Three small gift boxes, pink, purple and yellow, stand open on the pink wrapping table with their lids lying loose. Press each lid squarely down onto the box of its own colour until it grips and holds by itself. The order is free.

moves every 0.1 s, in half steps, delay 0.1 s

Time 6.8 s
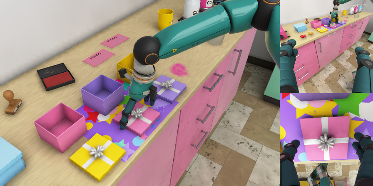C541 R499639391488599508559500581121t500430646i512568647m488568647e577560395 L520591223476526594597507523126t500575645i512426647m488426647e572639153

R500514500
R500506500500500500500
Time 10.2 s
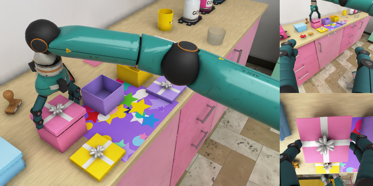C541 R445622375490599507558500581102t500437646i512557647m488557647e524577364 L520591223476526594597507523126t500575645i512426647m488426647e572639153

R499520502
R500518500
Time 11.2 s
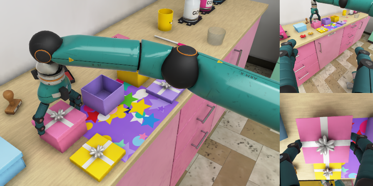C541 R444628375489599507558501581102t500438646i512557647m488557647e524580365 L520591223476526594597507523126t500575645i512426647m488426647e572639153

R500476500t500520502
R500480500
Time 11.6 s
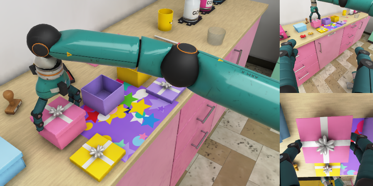C541 R444624375489599507558501581102t500438646i512557647m488557647e524578364 L520591223476526594597507523126t500575645i512426647m488426647e572639153

R500498500
hold
hold
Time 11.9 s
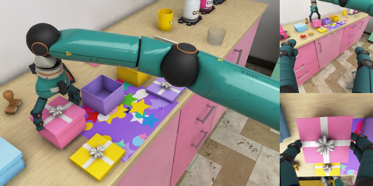C541 R444624375490599507558500581102t500438646i512557647m488557647e524578364 L520591223476526594597507523126t500575645i512426647m488426647e572639153

R500502500
R500514500
R500526500
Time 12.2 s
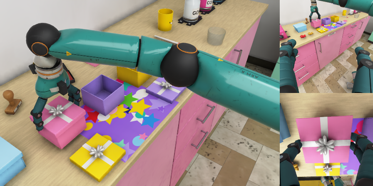C541 R444624375490599507558500581102t500438646i512557647m488557647e524578364 L520591223476526594597507523126t500575645i512426647m488426647e572639153

R500522500
R500510500t500515502i500489501m500489501
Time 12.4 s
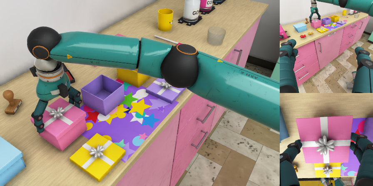C541 R444627375490599507558500581102t500438646i512557647m488557647e524579364 L520591223476526594597507523126t500575645i512426647m488426647e572639153

Rt500505501i500496501m500496501
Rt500499500i500501500m500501500
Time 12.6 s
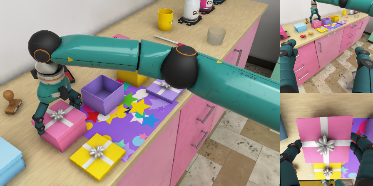C541 R444628375490599507558500581103t500438646i512557647m488557647e524580365 L520591223476526594597507523126t500575645i512426647m488426647e572639153

Rt500498500i500502500m500502500
Rt500497500i500503500m500503500
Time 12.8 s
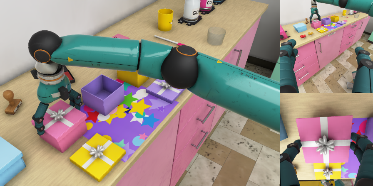C541 R444628375489599507558500581106t500436646i512559647m488559647e524580365 L520591223476526594597507523126t500575645i512426647m488426647e572639153

Rt500496500i500504500m500504500
Rt500494500i500509500m500509500
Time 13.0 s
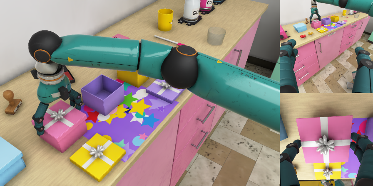C541 R444628375489599507558500581109t500434646i512560647m488560647e524580365 L520591223476526594597507523126t500575645i512426647m488426647e572639153

Rt500496500
Rt500499500
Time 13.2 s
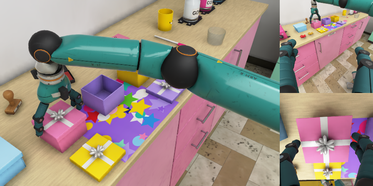C541 R444628375489599507558500581118t500430646i512566647m488566647e524580365 L520591223476526594597507523126t500575645i512426647m488426647e572639153

Rm500501500
R500498500
R500486500
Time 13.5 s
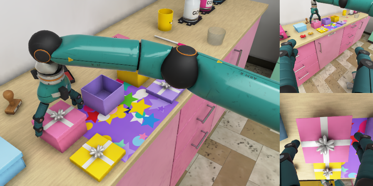C541 R444628375490599507558500581121t500430646i512569647m488569647e524580365 L520591223476526594597507523126t500575645i512426647m488426647e572639153

R501476498
R509474492
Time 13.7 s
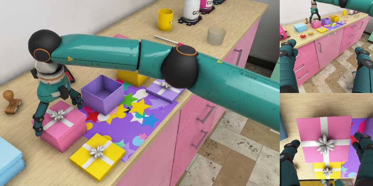C541 R444627375490599507558500581121t500430646i512569647m488569647e524579364 L520591223476526594597507523126t500575645i512426647m488426647e572639153

R520480485
R531484479505500507500
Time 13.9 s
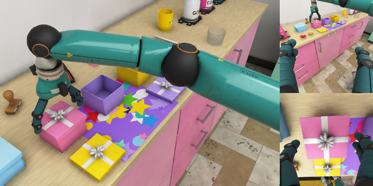C541 R445624375489599507558500581121t500430646i512569647m488569647e525578365 L520591223476526594597507523126t500575645i512426647m488426647e572639153

R540484473510500513500e555482566
R547484468512500517500
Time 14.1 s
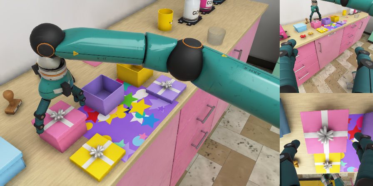C541 R448622372487599509558500581121t500430646i512569647m488569647e529577371 L520591223476526594597507523126t500575645i512426647m488426647e572639153

R553490461513500519500
R558498454516500521500
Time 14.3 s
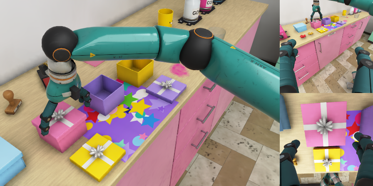C541 R453620369481597514558500581121t500430646i512569647m488569647e536574378 L520591223476526594597507523126t500575645i512426647m488426647e572639153

R562512453517500524500
R566524451517498524500
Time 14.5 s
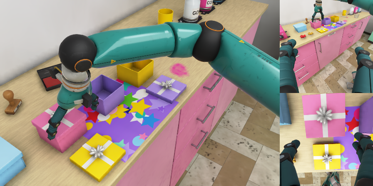C541 R459620365473594520559499581121t500430646i512569647m488569647e542573383 L520591223476526594597507523126t500575645i512426647m488426647e572639153

R563534451511498515500
R557540456
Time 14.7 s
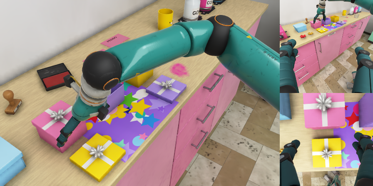C541 R465622360464589527558500581121t500430646i512569647m488569647e548571387 L520591223476526594597507523126t500575645i512426647m488426647e572639153

R541536469
R526524480
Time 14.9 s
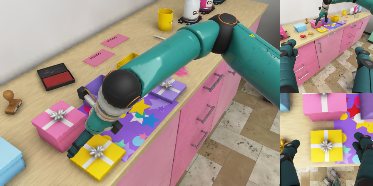C541 R472626355461588528558499581121t500430646i512569647m488569647e550571388 L520591223476526594597507523126t500575645i512426647m488426647e572639153

R513512490498500499500
hold
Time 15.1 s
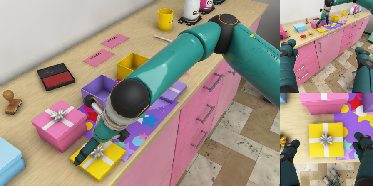C541 R475629353461588528558500581121t500430646i512569647m488569647e550572388 L520591223476526594597507523126t500575645i512426647m488426647e572639153

hold
hold
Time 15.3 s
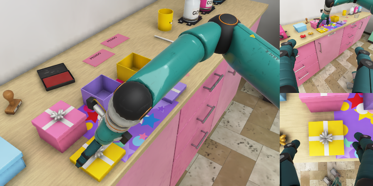C541 R475629352462588528558500581121t500430646i512569647m488569647e550572388 L520591223476526594597507523126t500575645i512426647m488426647e572639153

R497504500497500495500
R493510502493500489500
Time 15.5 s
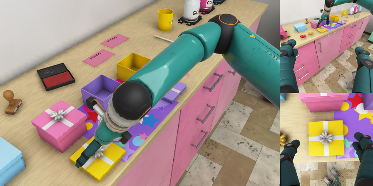C541 R475629352462588527558500581121t500430646i512569647m488569647e550572388 L520591223476526594597507523126t500575645i512426647m488426647e572639153

R489518507488500483500
R487526510482500478500
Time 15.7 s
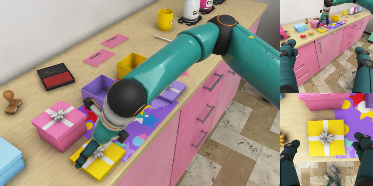C541 R474631353467591525558499581121t500430646i512569647m488569647e550572388 L520591223476526594597507523126t500575645i512426647m488426647e572639153

R487530510480502474500
R488530505482502475500
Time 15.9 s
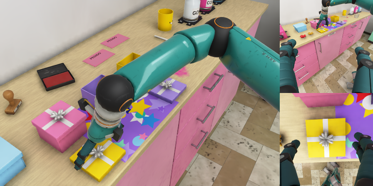C541 R473634354475595518558500581121t500430646i512569647m488569647e548573387 L520591223476526594597507523126t500575645i512426647m488426647e572639153

R492526504485500480500
R496520502489500485500
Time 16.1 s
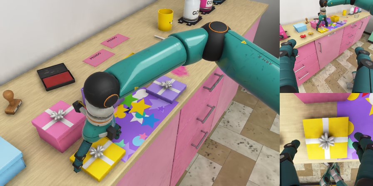C541 R472637354484598512559500581121t500430646i512569647m488569647e545575386 L520591223476526594597507523126t500575645i512426647m488426647e572639153

R499518502492500491500
R499518502497500495500
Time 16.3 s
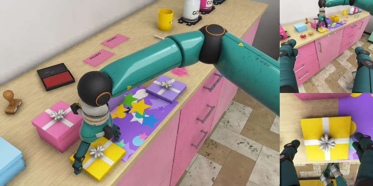C541 R472639354489599508559500581121t500430646i512569647m488569647e544577385 L520591223476526594597507523126t500575645i512426647m488426647e572639153

R499512502
hold
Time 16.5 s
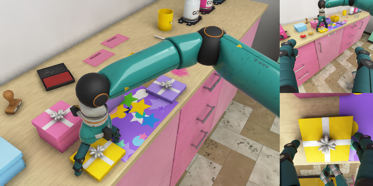C541 R472641354491599507559500581121t500430646i512569647m488569647e543578384 L520591223476526594597507523126t500575645i512426647m488426647e572639153

hold
hold
R502502501t500509500i500492500m500492500
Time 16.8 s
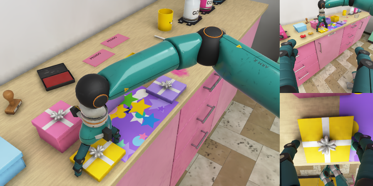C541 R472641354491599507559500581121t500430646i512569647m488569647e543578384 L520591223476526594597507523126t500575645i512426647m488426647e572639153

Rt500512500i500488500m500488500
Rt500511500i500489500m500489500
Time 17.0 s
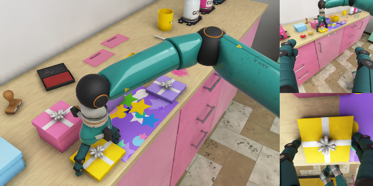C541 R472642354491599507559500581112t500435646i512564647m488564647e543578384 L520591223476526594597507523126t500575645i512426647m488426647e572639153

R502498501t500500501i500500501m500499500
R506486508t500511503i500494502m500493502
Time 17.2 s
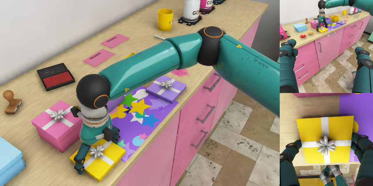C541 R472642354491599507559500581105t500438645i512560647m488560646e543578385 L520591223476526594597507523126t500575645i512426647m488426647e572639153

R512472517t500523503i500485503m500485503
R525458539t500527501i500480502m500480502
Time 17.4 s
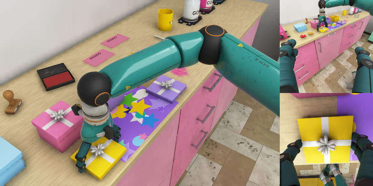C541 R473640356491599507559500581104t500439647i512560648m488560647e544577385 L520591223476526594597507523126t500575645i512426647m488426647e572639153

R540452559t500527500i500477501m500477501
R550452575t500528499
